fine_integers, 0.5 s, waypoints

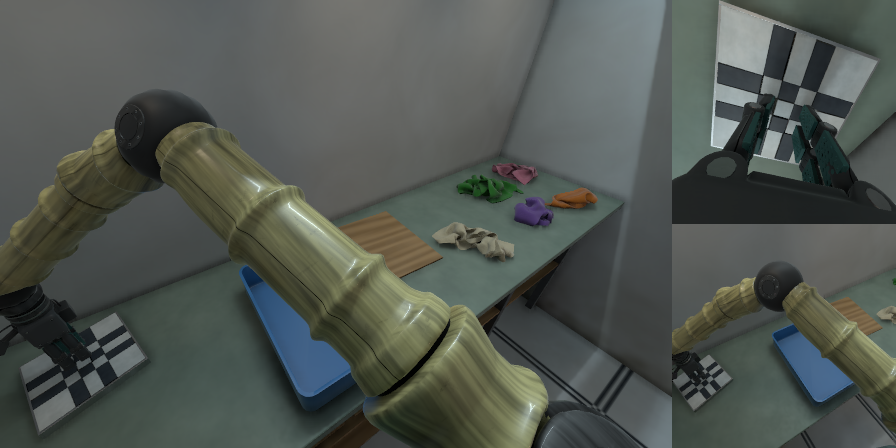R 765 246 71, 1 0 -100, 97 25 1, 36. Base. Camera 122 -49 706, 66 -46 -60, -57 -82 0
76484,24644,7051,19210,24841,111,3565,0,0,0

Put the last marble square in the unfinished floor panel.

76258,24898,19069,19210,24846,90,3565,0,3,0
